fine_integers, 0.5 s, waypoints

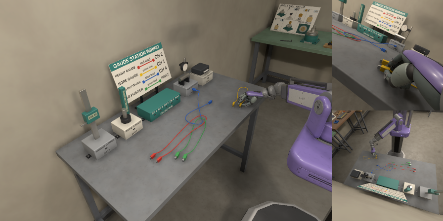R 524 -273 855, 32 38 -86, 90 15 40, 7, tips 18 55 114, 21 78 124, 4 77 124, -8 25 74, -19 28 73. Base. Camera 63 926 1720, 56 -59 -58, -76 -65 -6
52360,-27273,85536,18733,23657,8121,726,1842,5517,11448,2093,7803,12350,392,7684,12376,-802,2549,7444,-1877,2832,7335,0,0,0

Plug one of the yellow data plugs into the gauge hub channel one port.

52344,-27269,85455,18740,23669,8104,0,2033,6376,10762,2051,5073,11849,397,5976,12266,-796,2594,7671,-1621,2879,7226,-4,8,0
